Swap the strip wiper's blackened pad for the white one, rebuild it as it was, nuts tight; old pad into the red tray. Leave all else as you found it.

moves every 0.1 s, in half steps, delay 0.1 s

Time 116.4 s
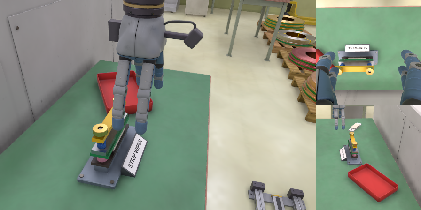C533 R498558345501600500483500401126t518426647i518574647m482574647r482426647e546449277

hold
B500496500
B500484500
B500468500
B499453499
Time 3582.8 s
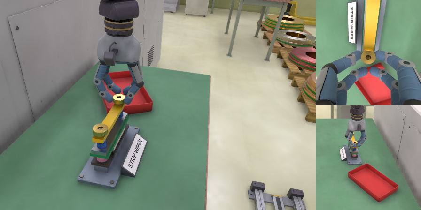C533 R483576380500600500401500487024t519480647i518520646m482510643r482490643e537458326

R483500494500384500500t499511496i501487496m500497499r500503499
R485500490502382500500i501488496m500498499r500502499
R485500490502382502500i501488496m500498499r500502499
R488500485502384502500t499509497i501491497m500502501r500498501
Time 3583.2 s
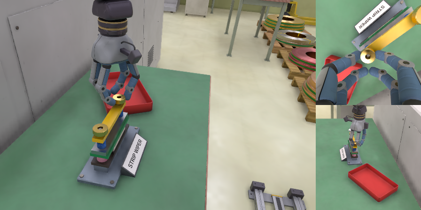C533 R480576378500600500442500419024t519480647i518520646m482508642r482492642e535458325

R490498485502384502500i502490497m500502501r500498501
R496500482500382500500i502490497m500501501r500499501
R502500480500382500500i502489497
R502500482500396500500i502489497
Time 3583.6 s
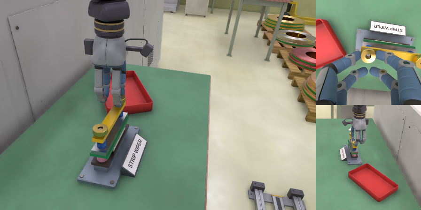C533 R479576375500600500519500402024t519480647i518520646m482509643r482491643e535458323

R504498485502416500500t500508497i502491497m500502500r500499500
R501500492500444500500t499509497i502491497m500501500
R501500494500474500500i502491497
Rt499510497i502490497
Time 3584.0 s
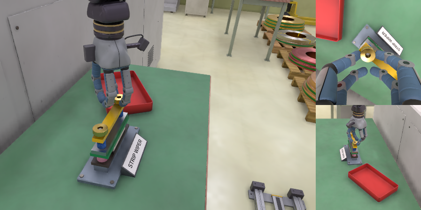C533 R479576373500600500557500418024t519480647i518520646m482510643r482490643e536457322

Rt500511496i502488496m500497499r500502499
R500500500t500512496i502488496r500503499
R500500500500504500500t500506498i501494498m500499499r500502499
R500500500500508500500t499500500i500500501m500502500r500499500
R498500502500520500500t500499500i500501500m500503501r500497501
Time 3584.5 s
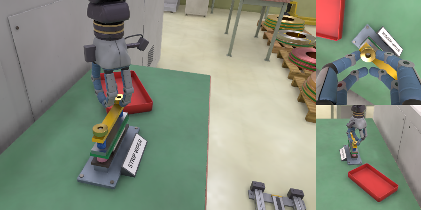C533 R479576373500600500557500418025t519479647i518520646m482508642r482492642e536457322

R498500504500536500500t500499500m500503501
R497500508498560500500t500499500i500501500m500503501r500497501
R498500514498588500500i500501500
R498502516498608500500t500496500i500505500m500506501r500494501
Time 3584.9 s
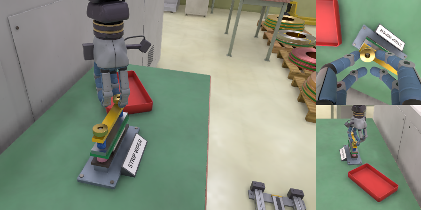C533 R479576374500600500528500404029t518477647i518522647m482512643r482489643e535458323

R502500518500614500500t500493499i500507500m500512502r500487502
R504500518500616500500t500495499m500513502r500486502
R508500515500616498500t500498500i500503500m500511502r500489502
R512500513498616498500r500493501
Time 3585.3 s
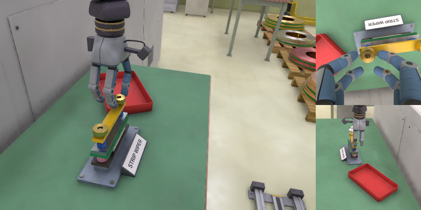C533 R479576378500600500451500413040t518471646i518528647m482523645r482477645e535458325

R514500513498616500500m500504501r500496501
R515500510500616500500
R517500504500616500500
R518500500500616500500
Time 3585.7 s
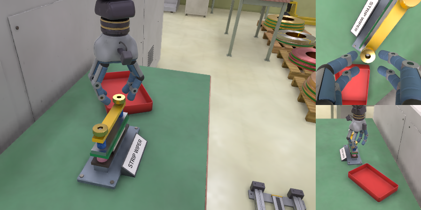C533 R482576380500600500403500476040t518472647i518528647m482528646r482472646e537458326

R518500498498616500500
R516502496498616500500
R515500492498616500500
R513500488500616500500
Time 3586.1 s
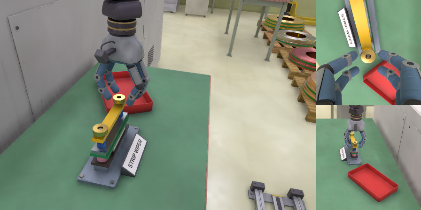C533 R485576380500600500411500545040t518472647i518528647m482528647r482472646e538457325

R511500487500616500500
R506500483498616498500
R504500481498616500500
R500500482500616500500
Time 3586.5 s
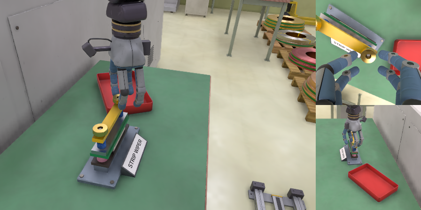C533 R488576377500600500481500598040t518472647i518528647m482528647r482472646e540455323

R498500482500616500500
R492500485498616500500
R490500485498616500500
R488502487498616500500
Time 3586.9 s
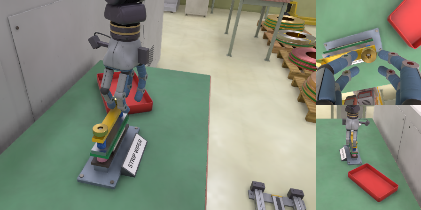C533 R487576373500600500559500581040t518472647i518528647m482528647r482472646e540455321

R487500489498616498500
R483500494498616498500
R482500498500616500500
R482500500500616500500
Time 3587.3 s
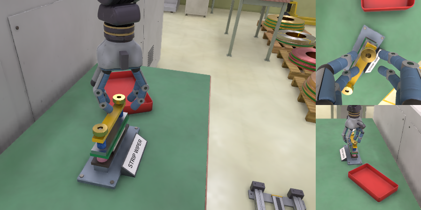C533 R484576371500600500597500523040t518472647i518528647m482528647r482472646e539455321

R484500504500616500500
R486500504498592500500
R494500503500548500500
hold
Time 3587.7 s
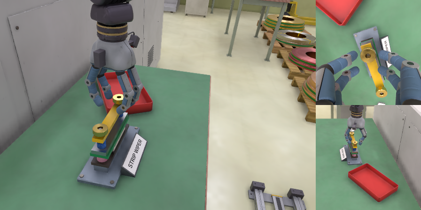C533 R481576372500600500584500446040t518472647i518528647m482528647r482472646e537456321

hold
R500500500
Rt500504500i500496500m500497500r500503500
Rt500506500i500495500m500495500r500507500
Rt500506500i500495500r500505500
